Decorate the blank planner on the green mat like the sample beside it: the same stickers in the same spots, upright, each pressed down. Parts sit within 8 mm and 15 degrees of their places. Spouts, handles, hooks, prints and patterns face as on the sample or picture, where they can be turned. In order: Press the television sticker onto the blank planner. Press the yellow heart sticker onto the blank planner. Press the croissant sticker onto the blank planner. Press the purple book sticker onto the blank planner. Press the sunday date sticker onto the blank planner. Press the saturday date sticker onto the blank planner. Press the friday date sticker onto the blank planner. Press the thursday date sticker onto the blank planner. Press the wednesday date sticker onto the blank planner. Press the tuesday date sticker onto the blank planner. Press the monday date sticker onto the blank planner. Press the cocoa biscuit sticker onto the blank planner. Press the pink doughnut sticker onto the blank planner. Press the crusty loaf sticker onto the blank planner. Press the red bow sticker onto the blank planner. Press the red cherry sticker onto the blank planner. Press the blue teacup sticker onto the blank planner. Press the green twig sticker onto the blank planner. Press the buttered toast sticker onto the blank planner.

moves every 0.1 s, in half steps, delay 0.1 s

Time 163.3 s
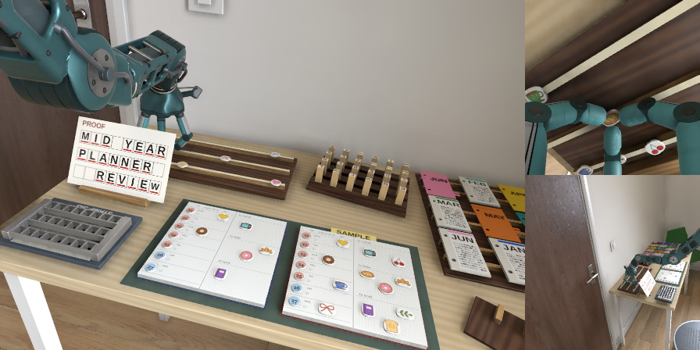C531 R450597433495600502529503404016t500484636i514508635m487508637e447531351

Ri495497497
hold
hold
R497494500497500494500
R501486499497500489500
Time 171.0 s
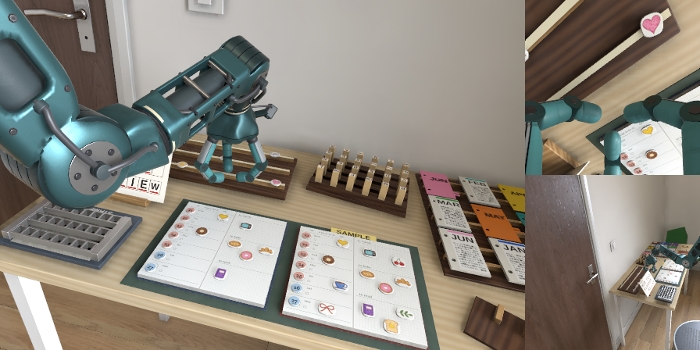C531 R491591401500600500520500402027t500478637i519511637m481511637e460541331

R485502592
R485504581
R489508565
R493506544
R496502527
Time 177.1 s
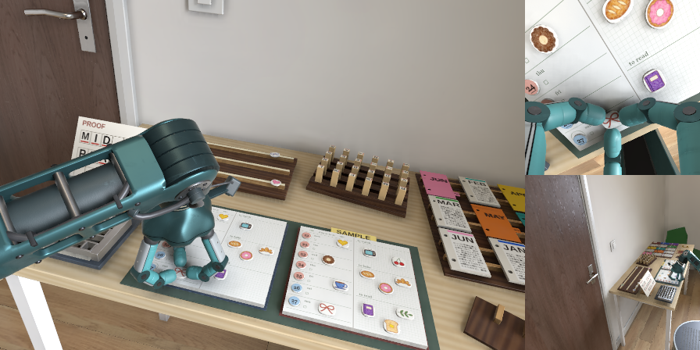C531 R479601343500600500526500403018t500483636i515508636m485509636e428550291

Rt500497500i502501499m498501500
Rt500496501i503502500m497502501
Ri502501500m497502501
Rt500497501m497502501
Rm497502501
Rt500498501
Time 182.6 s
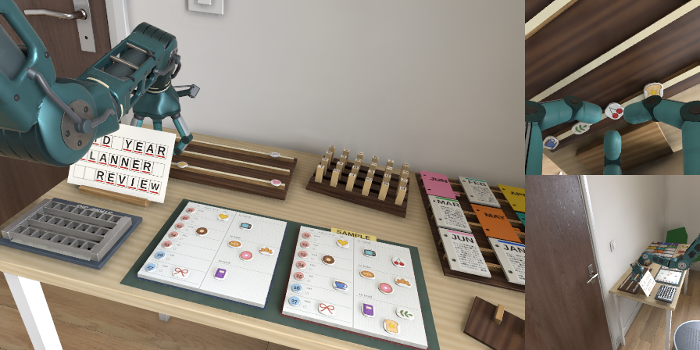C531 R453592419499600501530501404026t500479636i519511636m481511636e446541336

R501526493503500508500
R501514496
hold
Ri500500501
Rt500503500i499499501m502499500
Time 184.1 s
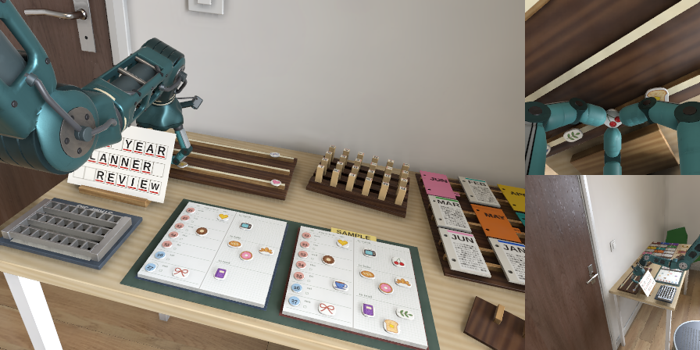C531 R453597417494600502529504404017t500484636i515509636m485508636e447541335

R501486501497502489500
R521476504499504490500
R545472505499506496500
R575476507500510500500
R595484504500512500500
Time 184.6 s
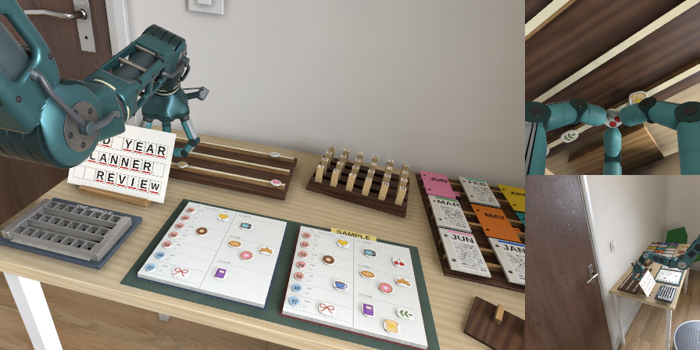C531 R462592418500600500525500403017t500484636i515509636m485508636e449540337

R603492492500514500500
R603496478500514500500
R593500457500514500500
R583500439500514500500
R573502423500514500500
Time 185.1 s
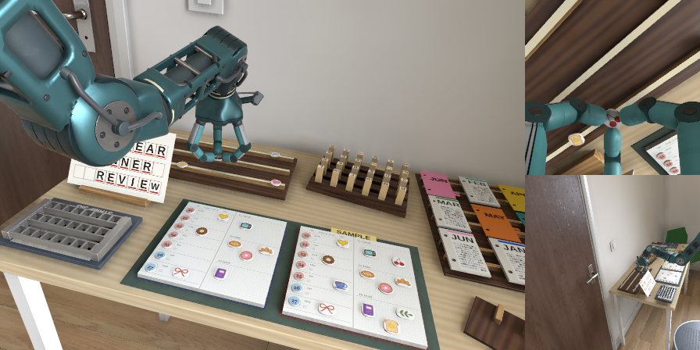C531 R491590407499600500510501401017t500484636i515509636m485508636e459539334

R563502416499516499500
R556510409499516499500
R550516406500514500500
R549516405500514500500
R549514408499514499500
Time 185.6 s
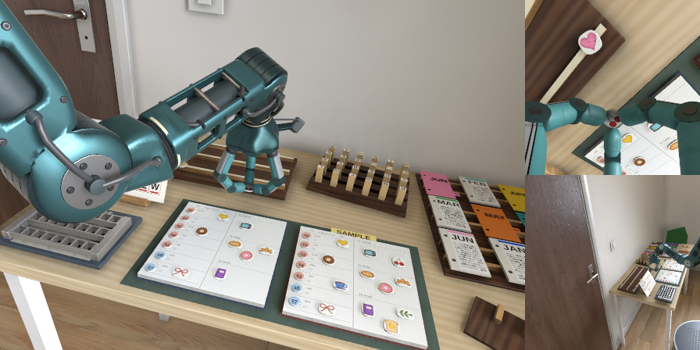C531 R504593384500600501497501400017t500484636i515509636m485508636e459545319

R542514418499512499500
R532512431499510499500
R520508452497508500500
R513504473
R506502489500502500500
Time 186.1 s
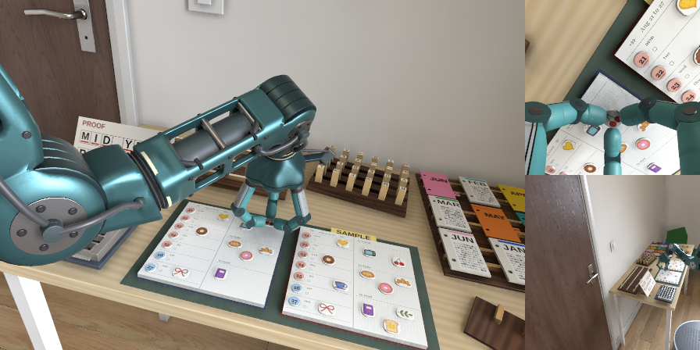C531 R512596368500600500489500401017t500484636i515509636m485508636e458547311

hold
R500500500
hold
R500502500
R500512500500492500500
R499522501500486500500
R501520501500488500500
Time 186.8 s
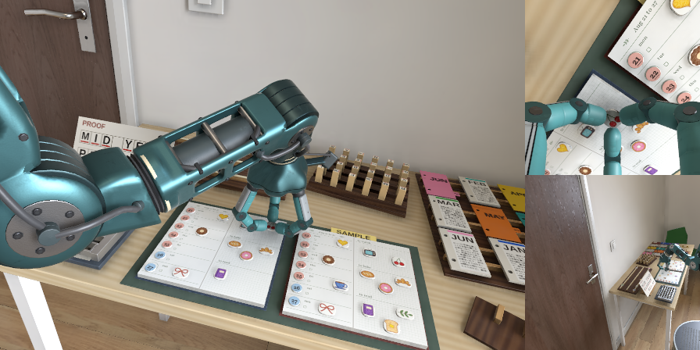C531 R512598368500600500492500400017t500484636i515509636m485508636e458547311

R501516501500494500500
R500510500
Rt500503498i496498498m504497498
R500502500t500501499i499499499m502499499
Rt500499500i501500500m499500500
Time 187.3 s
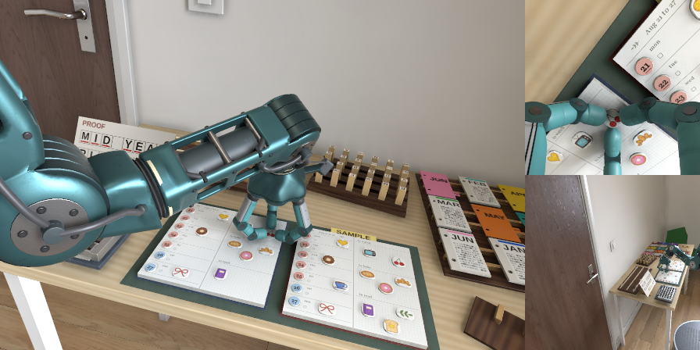C531 R512601368500600501496501400017t500484636i515509636m485508636e458547311

Rt500498500i501501500m499501500
Rt500497500i502501500m498501500
Rt500497500i503502500m497502500
Rt500497500
Rm497502500
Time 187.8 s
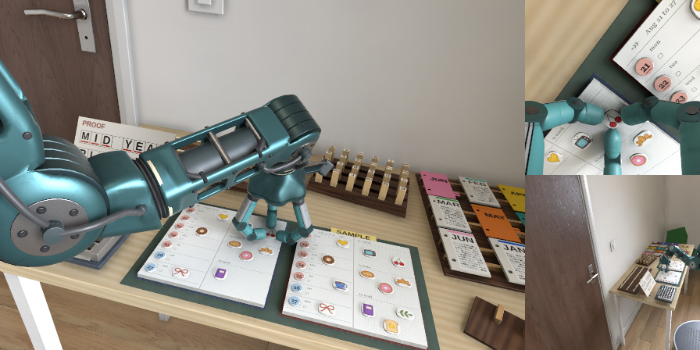C531 R512601368500600500496500400024t500480636i518510636m483510636e458547311

hold
Rm499500500
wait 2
R500494500t500505501i496498501m504498501
R500488500t500510501i492495501m509495501
R500488500t500502499i497498498m503498498
Rt500507495i490494493m510494493
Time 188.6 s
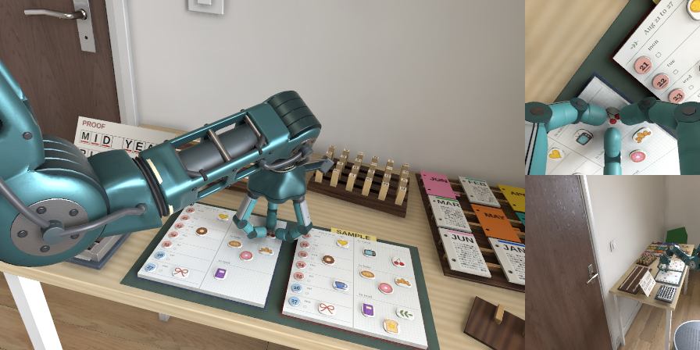C531 R512599368500600500496500400013t500485636i513507635m487507635e458547311

R501498499t500503500i497498500m503498500
Rt500502499i497498499m503498499
R500500500t500505497i493496496m507496496
Rt500499501i501501501m499501501
R500504500t500503499i496498498m504498498
R500508500t500498503i502501503m499501503
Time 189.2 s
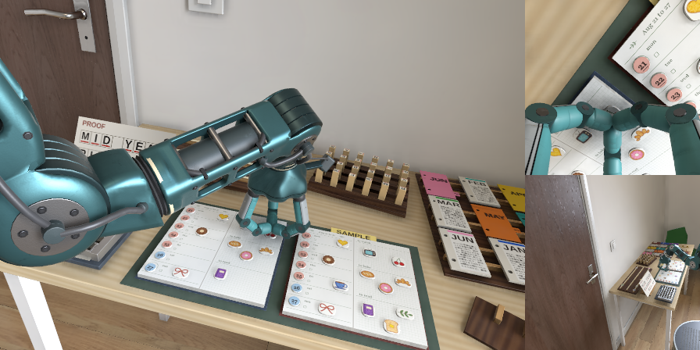C531 R513599368500600500496500400002t500490634i508504634m492505634e458547311

R500510500t500501500i498499500m502499500
R500508500t500499502i502501502m499501502
R500504500
Rt500499502i502501502m498501502
hold
Rt500498502i502501502m498501502
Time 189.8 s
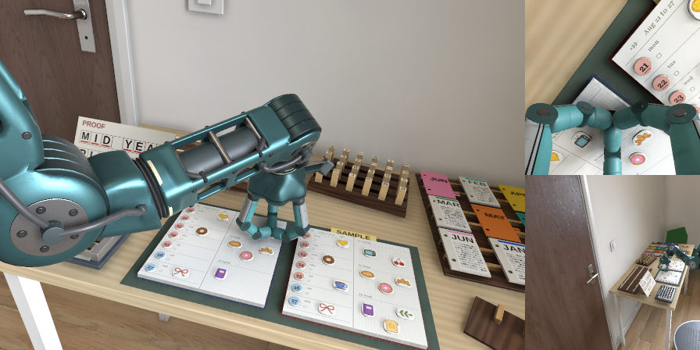C531 R513600368500600501496501400003t500490636i509505636m491505636e458547311

Rm498501502
R500500500t500498502i502501502
R500496500t500498502m498501502
R500490500m498501502
R497484503500498500500t500497500i502501500m497502500
R490476521t500492499i507504499m493504499
R479472544500496500500t500491499i508505499m492505499
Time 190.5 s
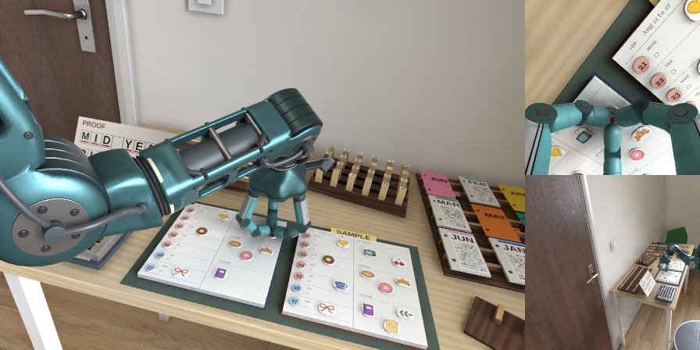C531 R512597370500600501497501400012t500485637i512507637m487507637e459547312

R468474569500494500500
R459478586500492500500
R454482595500490500500
R450484596500490500500
R444490594500492500500
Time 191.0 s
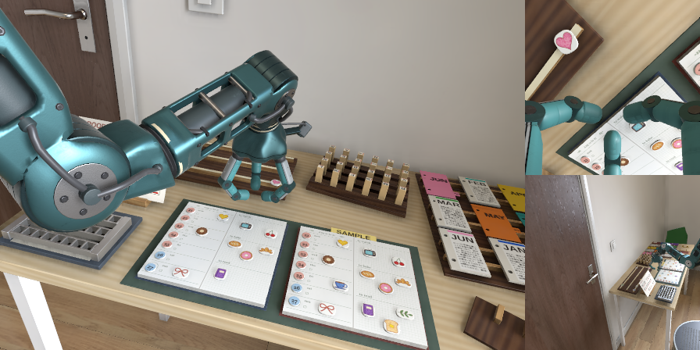C531 R502591390500600500504500400026t500479636i519511636m481511637e460543324

R441496591500492500500
R435498585501490501500
R427498580501490501500
R417500567503490500500
R410500557501492499500
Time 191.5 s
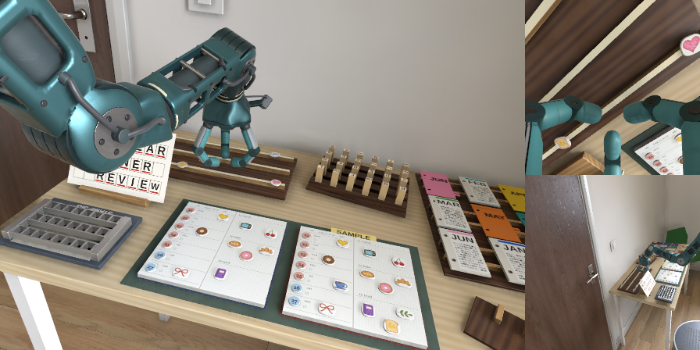C531 R484590414500600500513500401026t500479636i519511636m481511637e457538338

R401500543500492500500
R398498532501490501500
R394500519501490501500
R393500512500492500500
R391500508500492500500
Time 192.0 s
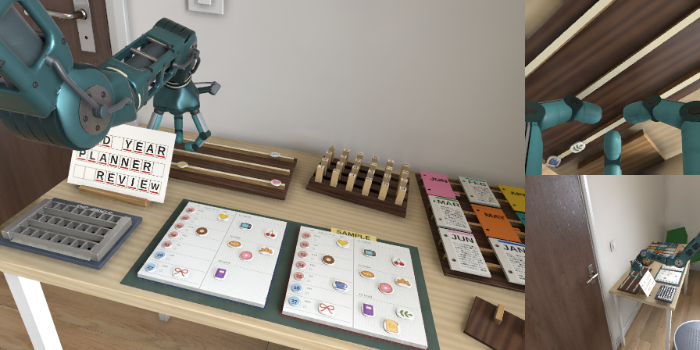C531 R456591423500600500521500402026t500479636i519511636m481511637e446538341

R394502505501490501500
R405506502501492501500
R424510500500494500500
R446508500500496500500
R469504500501496501500
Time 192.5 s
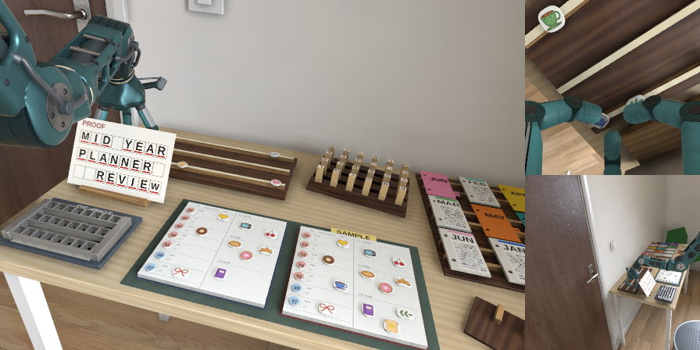C531 R431592424501600500528500404026t500479636i519511636m481511637e437538341

R486502500
R497500500
hold
hold
R500516494500500506500
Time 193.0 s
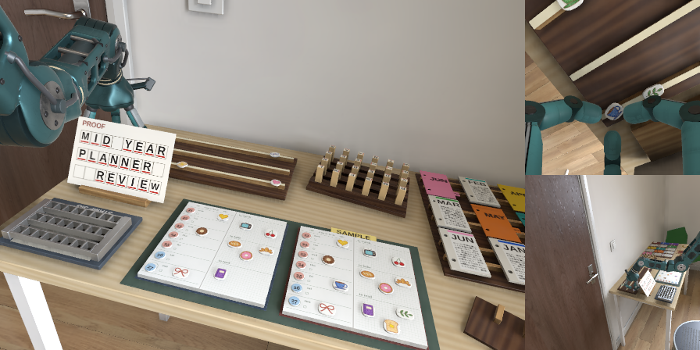C531 R428592424500600501530501404026t500479636i519511636m481511637e436538341

R501530490501500513500
R501526490
R500512497
hold
R500504500
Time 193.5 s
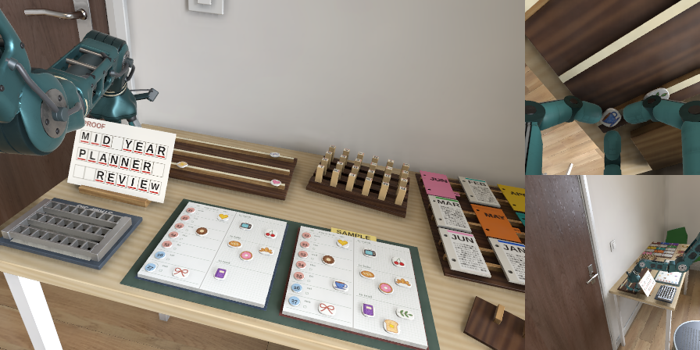C531 R428597423494600501529503404026t500479636i519511636m481511637e437540339

Rt500504500i498499501m503499500
R500502500t500506500i497498501m504497500
Ri497498501
Rt500503500i496498501m504498500
Rt500500499i499500500m501499499
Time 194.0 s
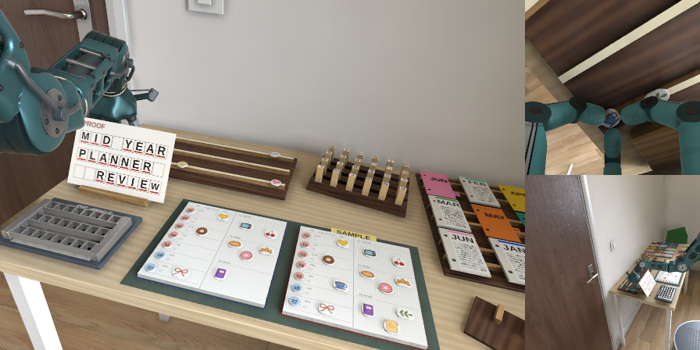C531 R428597423495600501529503404017t500484637i515509636m485509637e437540339

Rt500502498i498499498m503498497
Rt500504497i496498497m506497495
Rt500503498i497498498m505497497
Rt500502499i498499499m503498498
Rt500502498
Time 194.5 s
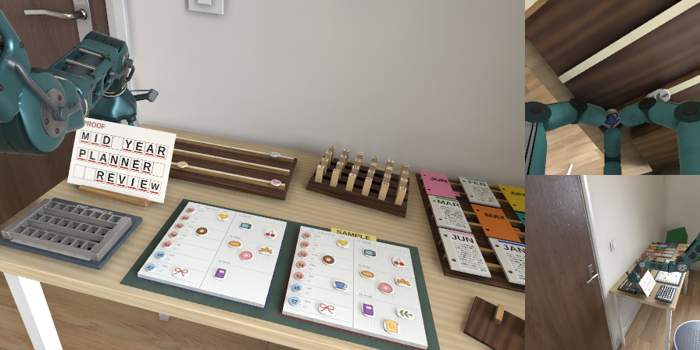C531 R428597423495600501530503404017t500484636i515508635m485509636e437540339

hold
hold
R500494500500500494500
R503484500497502489500
R521476501
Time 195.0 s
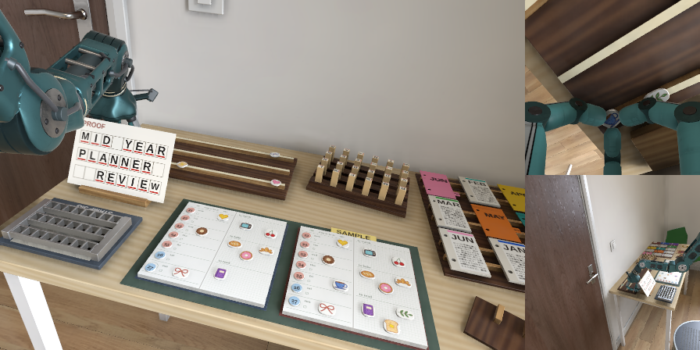C531 R428596422497600501529502404017t500484636i515508635m485509636e437539339

R545472503500504497500
R572476504500506500500
R593484502500508500500
R603490501500510500500
R603498498499510499500
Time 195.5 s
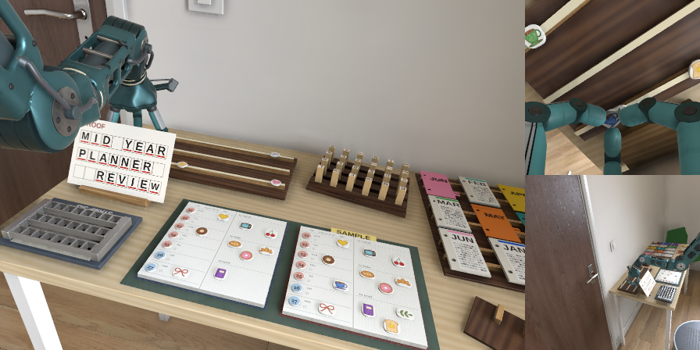C531 R446591423500600500524500403017t500484636i515508635m485509636e444539340

R603500492499510499500
R603500487500510500500
R602500480500510500500
R599500468500508500500
R589500450501508499500
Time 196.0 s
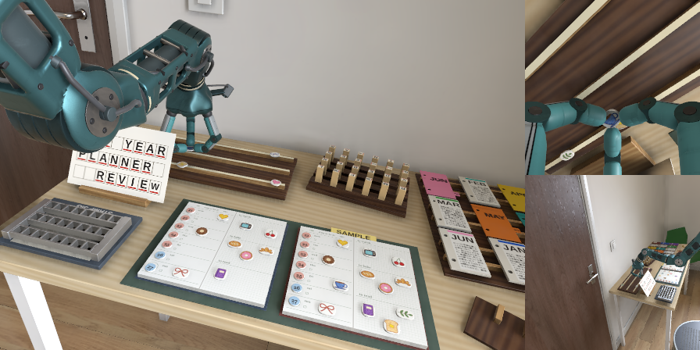C531 R474590419500600500515500401017t500484636i515508635m485509636e455537339

R573500432501510499500
R551500415499510499500t500502499m504497497
R529500402499510499500m504497497
R512502397500510500500i497498498m505496497
R500504395500510500500t500503498i496497497m505496496
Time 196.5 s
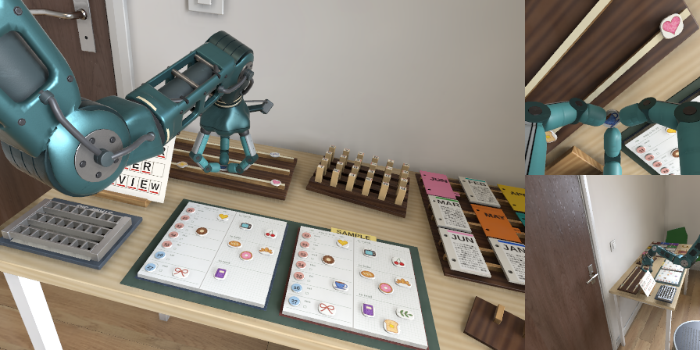C531 R489590397500600501506501400017t500483636i515509635m485508636e455545322

R491510395497508500500m505496496
R488516395497508500500m505496496
R488516395497510500500m505496496
R490514400500510500500i496497497m505496496
R493514411500508500500i496497497m505496496
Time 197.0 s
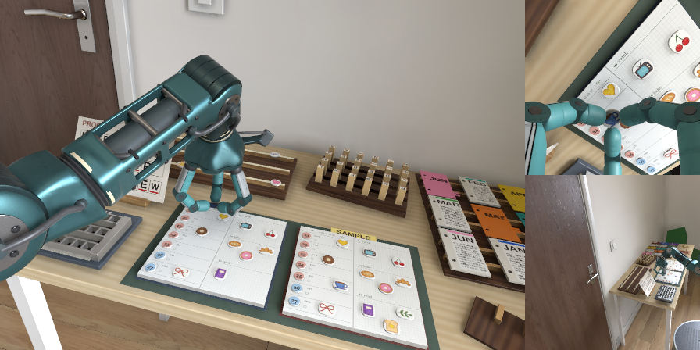C531 R487593368500600501497501400017t500483636i515509635m485508636e442551300

R495512425497506500500
R498508448497504500500i496497497m505496496
R498504470i496497497m505496496
R500502486500502500500i496497497m505496496
Ri496497497m505496497
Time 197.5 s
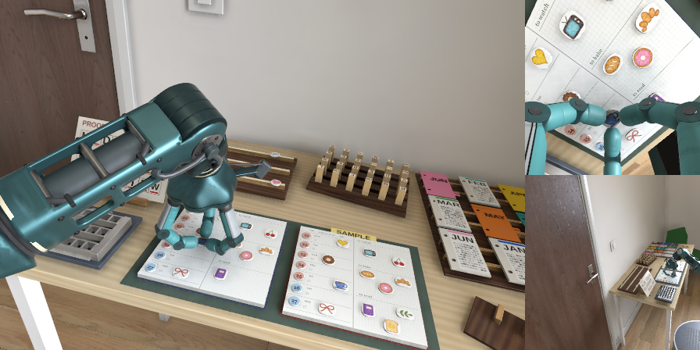C531 R486596353500600500493500400017t500483636i515509635m485508636e434551294

Ri496497497m504496497
Ri496497497m504496497
R501502501t500502499i497497498m504496497
R501512501497498500500i498498498m503497497
R501522501499494499500i498498498m503497498
